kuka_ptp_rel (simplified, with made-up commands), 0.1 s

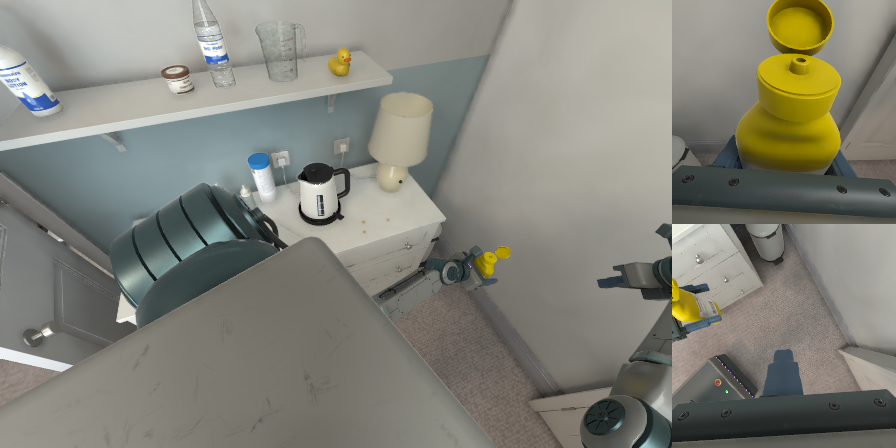R joints 52 -8 50 10 -92 -43, 794 -93 1043, 15 28 -95, 77 -63 -6, 0. L joints 14 -6 69 35 -26 -47, 727 110 878, 85 -32 -42, -36 -93 -1, 67. Torso joints 916. Camera 101 62 1621, 37 51 -78, 81 -58 0

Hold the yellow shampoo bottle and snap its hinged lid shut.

R: PTP_REL {A1 0.96, A2 -0.34, A3 -2.65, A4 1.36, A5 1.98, A6 -3.48}
R: GRIP(0.2)
L: PTP_REL {A1 2.71, A2 -0.63, A3 -4.00, A4 3.55, A5 -1.53, A6 -4.72}
L: GRIP(58.8)
